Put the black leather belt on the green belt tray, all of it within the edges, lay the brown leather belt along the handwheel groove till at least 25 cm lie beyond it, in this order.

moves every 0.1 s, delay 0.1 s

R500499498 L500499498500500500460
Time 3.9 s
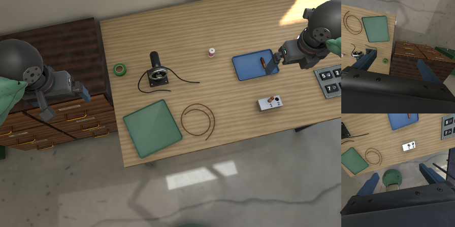C573 R585669336500600500599500515110e675632247 L427658306500600500401500484110e362620198

L501500500500498499460
R500498499 L502503503500495497460
L505509509500490494460
L507514513500485492466
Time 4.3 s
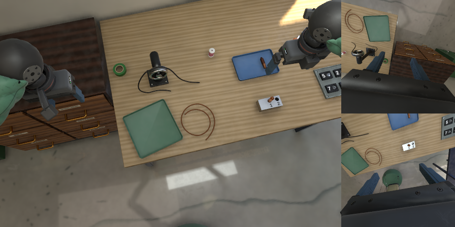C573 R585669336500600500599500515110e675632247 L428660308504600500403504477070e362621199

L510519519500480489500
L512523522499476486500e504518517
L512525525498474484500e505518518
L512525525498474484500e505519518
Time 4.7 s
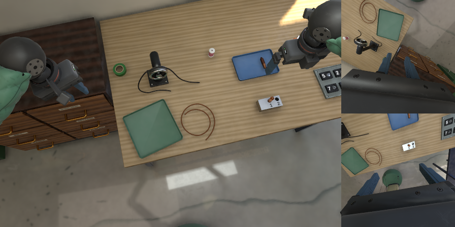C573 R585669336500600500599500516110e675632247 L433669318522597502418520447036e362627203

L513525525496474484500e505522518
L514525525495474483500e506522519
L514525526493474483500
L513525526492475482500
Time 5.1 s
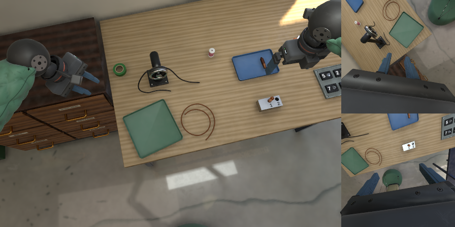C573 R585669336500600500599500515110e675632247 L438681329543590507450530419036e363635208

L513525526491476482500
L513525526489476481500
L513524525488478482500
L512524525487479481500e513527523
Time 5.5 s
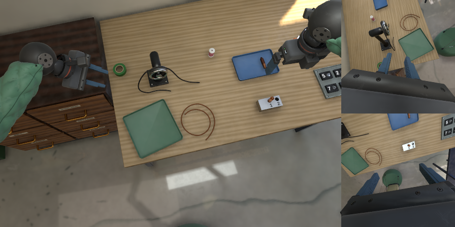C573 R585669336500600500599500515110e675632247 L443692341562578512488524404036e365646214

L513524524487481482500e514527522
L514526522488483484500e514535523
L515529517491487488500e512543520
L515532513494490492500
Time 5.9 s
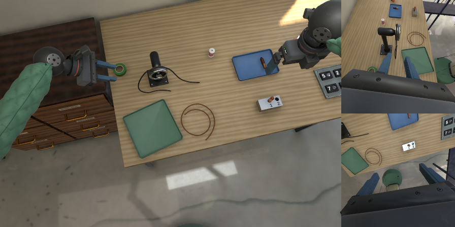C573 R585669336500600500599500515110e675631247 L449703351575565516515506401036e368658221

L515531509497494495500
L515528504
L512523501
L508515500500500500500
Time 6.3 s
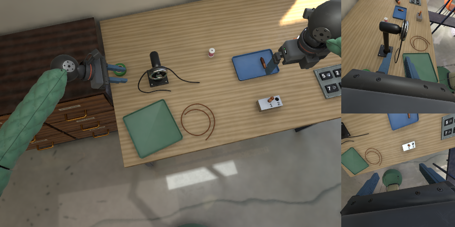C573 R585669336500600500599500516110e675631247 L455716354577562518521503402036e370666224

L504507500
hold
hold
hold
hold
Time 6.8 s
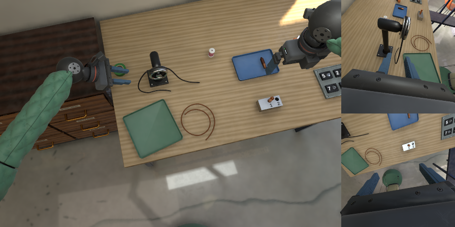C573 R585669336500600500599500515110e675631247 L456718354577562518521502402036e371667225

hold
L499497498
hold
hold
L500498498
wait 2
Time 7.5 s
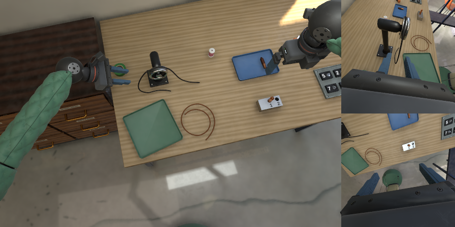C573 R585669336500600500599500516110e675631247 L456718354577562518521502402036e370667224

L504501499499499500500
L508505499498499499500
L514510499497498499500e512507512
L517513499497497499500e514508515
L518513500498498499500e515508515
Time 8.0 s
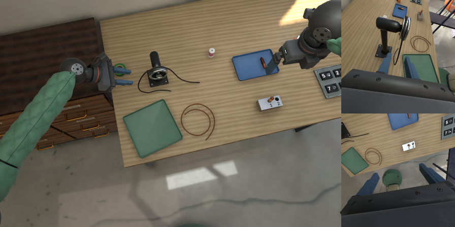C573 R585669336500600500599500516110e675631247 L460721354577562518523499403036e372668226

L517513500e516511516
L514508501499500500500e515509514
L509506500
L504503499
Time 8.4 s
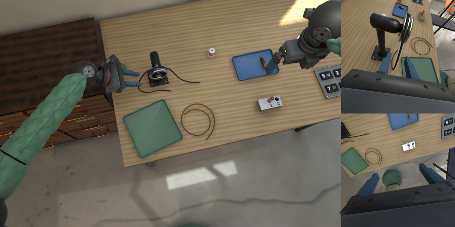C573 R585669336500600500599500516110e675632247 L467726355577562517524497403036e375670229

L501499499
hold
L500498499500500500464
hold
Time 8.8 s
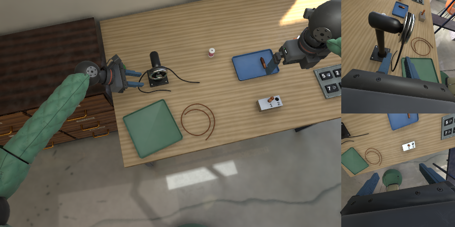C573 R585669336500600500599500515110e675632247 L467727355577562517524497403036e376670230

hold
hold
L499499498
hold
hold
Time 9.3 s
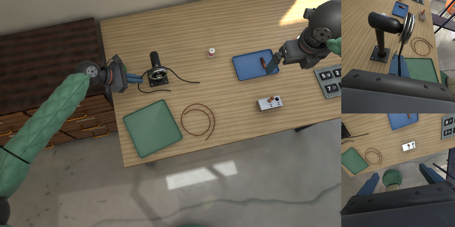C573 R585669336500600500599500516110e675632247 L468727355577562517524497403004e376670230

hold
L501495499
Re493502507 L502491500e508510507
L505485501e509512508
L506482501
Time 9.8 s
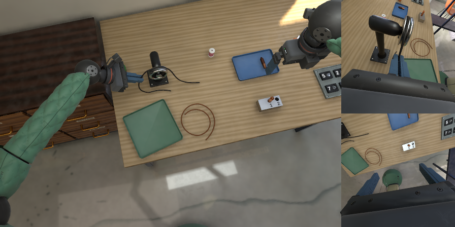C573 R585669336500600500599500515110e675632247 L469724355577562517524497403004e376671230

L508475500
L510469499501500501500
L512463496500500502500
L512460492500500503500e510476508
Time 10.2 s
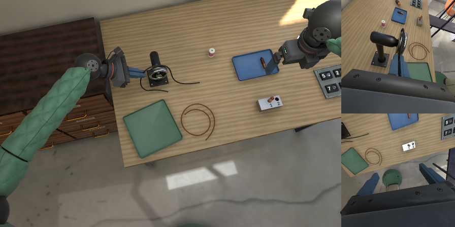C573 R585669336500600500599500516110e675633247 L473713355576563517524497403004e377665230

L511456487499501506500e509469505
L509457482499501508500e508467503
L506458476498501511500
L502460470498501514500
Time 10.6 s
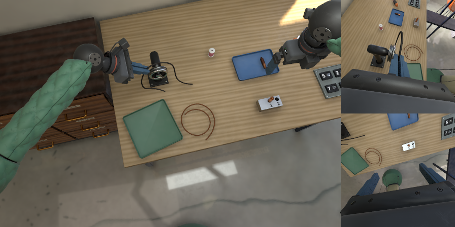C573 R586669336500600500599500515110e675632247 L477695349569571515524498403004e377649228

L499462464497502517500
L495467461497502519500e508456493
L492471458496503521500e509455491
L489474456496503522500e510456490
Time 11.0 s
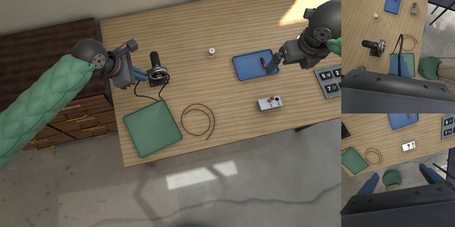C573 R586669336500600500599500516110e675632247 L476682333548587511521500402004e377629222

L487476454496503523500e511458489
L486479454496502524500
L485480454495502524500
L484482455495503524500
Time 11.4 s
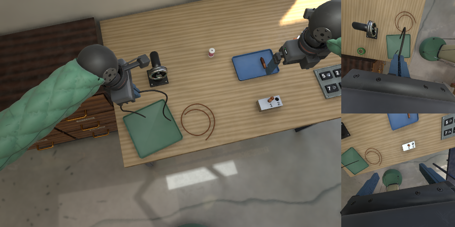C573 R586669336500600500599500516110e675632247 L471673314517598504518501402004e380611214

L484483458496503522500e515469492
L486485463497502519500e515473493
L489487470497501515500e513480497
L492489476497501512500e512486500
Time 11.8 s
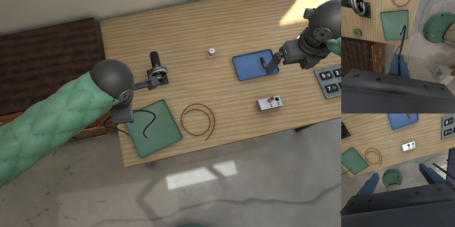C573 R586669336500600500599500516110e675632247 L466667299489599500515501401004e383598208

L494492483498501509500
L495495488499501506500
L497497493499501503500
hold
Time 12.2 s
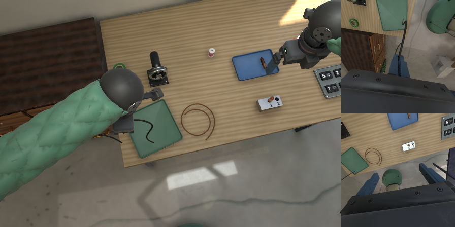C573 R586669336500600500599500516110e675632247 L464665294480598498513501401004e385595206

hold
R499498498
hold
hold
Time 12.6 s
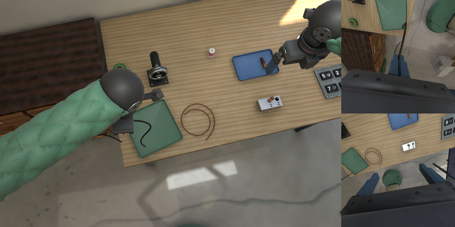C573 R585669336500600500599500516110e675632247 L464665294480598498513500401004e385595206

hold
hold
hold
hold
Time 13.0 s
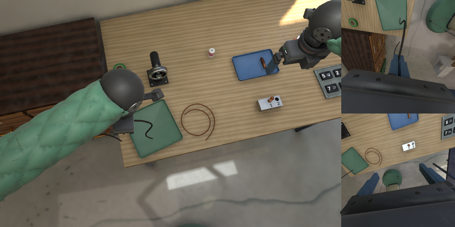C573 R586669336500600500599500516110e675632247 L464665294480598498513500401004e385595206

hold
hold
hold
hold
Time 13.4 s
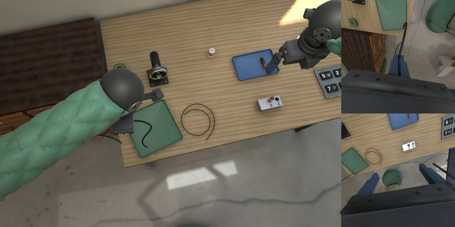C573 R586669336500600500599500516110e675632247 L464665294480598498513500401004e385595206

hold
hold
hold
L498503500500499501500
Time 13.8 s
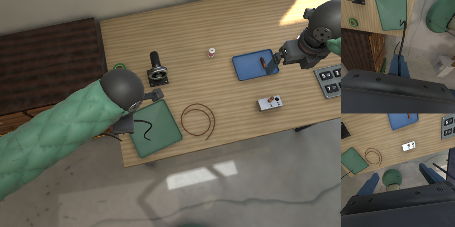C573 R586669336500600500599500516110e675632247 L464665294480598498513500401004e385595206

L498508503500499503500
L498517506499499506500
L497523510499498508500
L496529514499497509500e523506528
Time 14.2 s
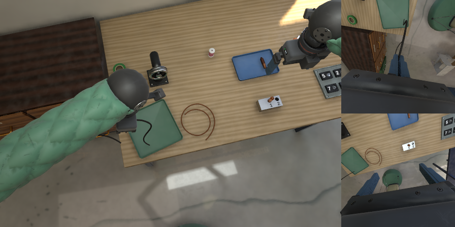C573 R586669336500600500599500516110e675632247 L463672297473596496515500401004e389595211

L495532518499495508500e525509530
L495531523500493506500e523514531
L494527527500491502500e519519530
L493523532501489499500e516521529
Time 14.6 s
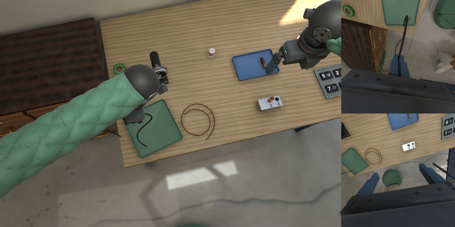C573 R586669336500600500599500516110e675632247 L462685307465593491525500403004e397599221

L492521533502487497500e513524528
L495521533502487496500e513526527
L500522531503489495500e514527527
L507523527503492495500e515526526
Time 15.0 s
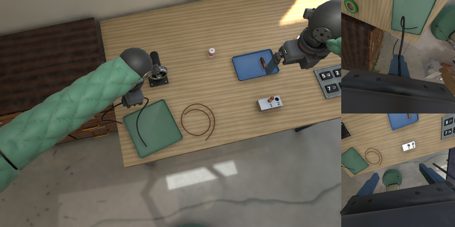C573 R585669336500600500599500515110e675632247 L460694321472595487542500409004e401607230

L514525522503494494500e515526525
L522528518503497494500
L525529514504499494500
L527529511504500494500
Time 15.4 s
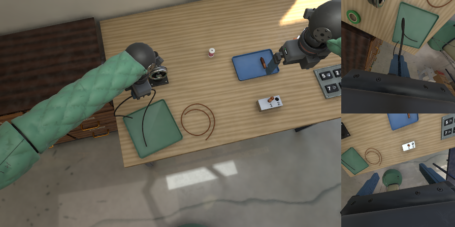C573 R586669336500600500599500515110e675632247 L468706330481598490547500412004e405615237

L526530508503501494500e515526521
L521530502502503496500e513522517
L514528494502506498500e509519513
L507528483501509501500
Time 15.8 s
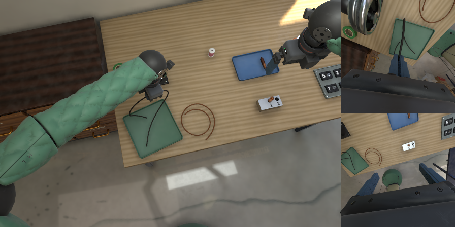C573 R586669336500600500599500516110e675632247 L477720332486599494543500410004e408622242

L501527475499512504500
L496528470498514506500
L494528468498514507500e504508506
L492528469498514506500e502507504
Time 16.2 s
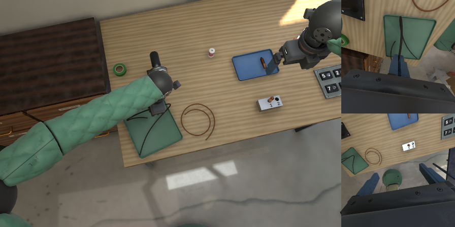C573 R586669336500600500599500515110e675632247 L477732320477597495525501403004e407624242

L490527469498515505500
L485527471499515504500e489518501
L481526474499515502500e477529498
L476527476499517500500e466537493
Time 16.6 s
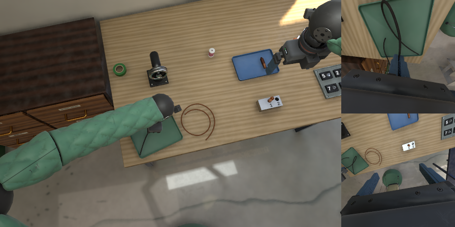C573 R586669336500600500599500516110e675632247 L472744309471596499503500400004e400628240

L474525478500516498500e463540489
L474524479500515498500e466534487
L478524480500514499500e471534488
L489520485500511500500e483532495
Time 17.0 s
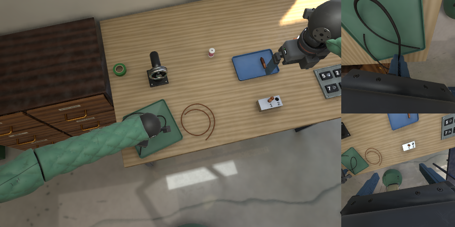C573 R585669336500600500599500516110e675632247 L461754300473596505481500402004e384641233

L500518489500506502500e496528504
L515513495501499504500e516516517
L527510499501495505500e532511527
R500499499 L534507503501492505500e541508531
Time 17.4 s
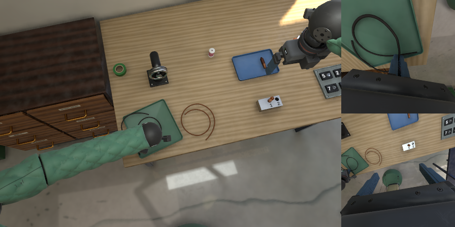C573 R585669336500600500599500516110e675632247 L467761298469595506479500402004e388648238

L534506506501490504500e542511530
L528506508501490503500e534513524
L519506509501491502500e528514519
R497497498 L510505509501494500500e518511512
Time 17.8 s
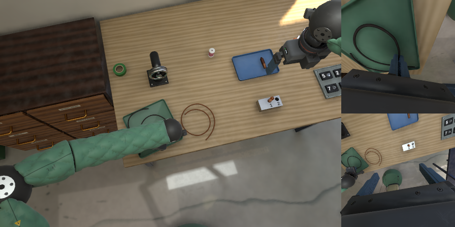C573 R586669336500600500599500516110e675632247 L478764302464593502493500400004e401650247

L504504507501496499500
R498498498 L500501504
hold
hold
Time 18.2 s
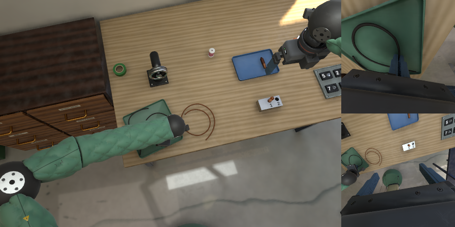C573 R585669336500600500599500515110e675632247 L480766304464593502497501400004e403652248

hold
L499499499
L499499499
R499498498
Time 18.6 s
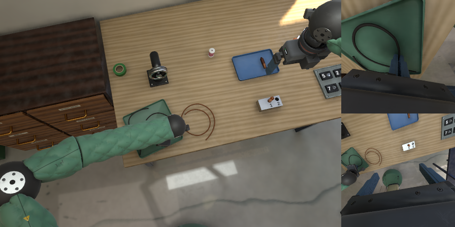C573 R585669336500600500599500516110e675632247 L480766304464593502496501400004e403652248

L499500499
hold
L499499499
R499498499
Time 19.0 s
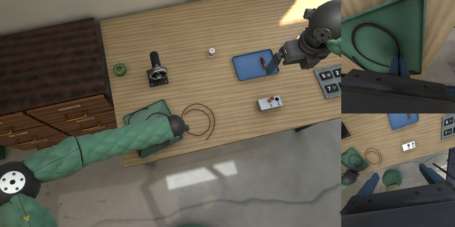C573 R586669336500600500599500516110e675632247 L480766304464593502496501400004e403652248

hold
L499498499500500500540
hold
hold
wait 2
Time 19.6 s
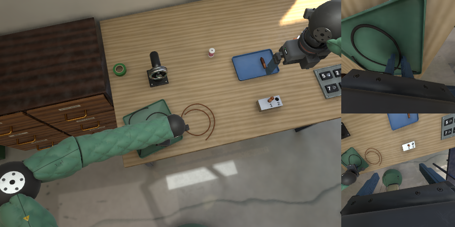C573 R586669336500600500599500516110e675632247 L480766304464593502496500400039e403652248

hold
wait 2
R494503498500501500460 L500496499
R488509498500502500460 L500491499
R480518497500503500460 L501484499
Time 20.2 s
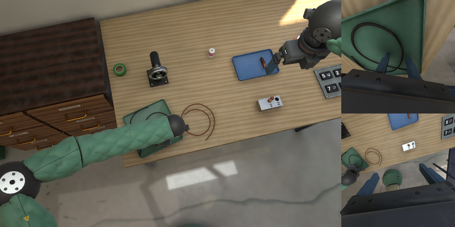C573 R584670336500600500599500515109e674633248 L480765304464593502496500400044e403651248

R474525496500505500460 L501478498500500499500
R468532496500506500460e481508519 L500470498500500498500
R463536496501506500463 L496464500500500496516
R461538496501506500500 L488463501500501491500e478488484
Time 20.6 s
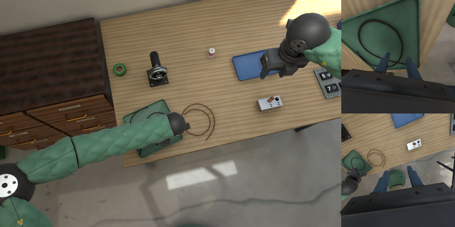C573 R573682335500600500600500508028e669635253 L480755304466594502496501400044e399646245

R462538496500507500500 L480466501501501486500e462496474
R462537496500507500500 L470468503502502481500e449505464
R461537496500507500500 L463473504501502476500
R461539496500507500500 L459474504501502473500
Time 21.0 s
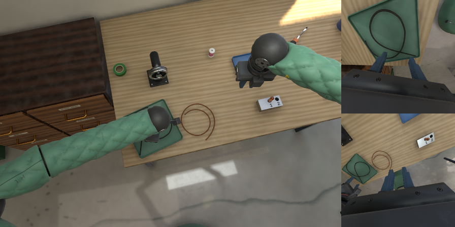C573 R557699334500600500600500498022e659640261 L471742305487599504494503400060e378645228

R462537496500507500500e470516522 L459475504502503473500
R463538496501506500500e467514522 L459475504502503473500
R464538496501507501500e467516521 L460474504501503473500
R463539496500507501500 L463475504501502475500
